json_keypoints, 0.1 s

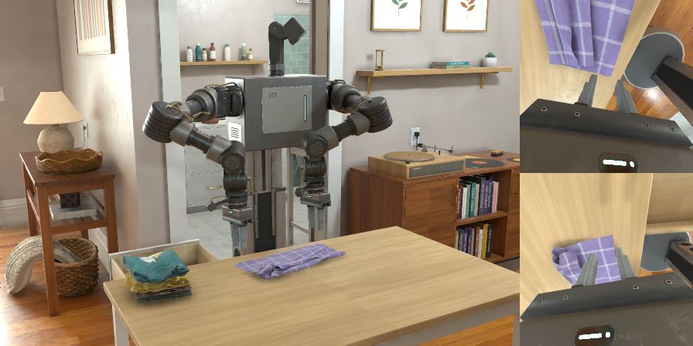R 418 -344 873, 7 1 -100, -99 -13 -7, 34. L 377 -29 873, 6 1 -100, -99 -12 -6, 34. Base. Camera 1903 -1036 1445, -87 45 -21, 46 89 -1
{"right": {"points": [409.3, -345.4, 992.4, 444.7, -341.1, 874.7, 391.6, -347.8, 870.7]}, "left": {"points": [369.2, -30.8, 992.8, 350.2, -32.6, 871.3, 403.5, -26.3, 874.8]}, "base": [0.0, 0.0, 0.000]}

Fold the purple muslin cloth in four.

{"right": {"points": [409.5, -344.4, 986.6, 444.0, -340.6, 868.6, 390.9, -347.4, 865.1]}, "left": {"points": [369.5, -30.2, 985.9, 350.2, -32.3, 864.5, 403.5, -26.0, 867.8]}}
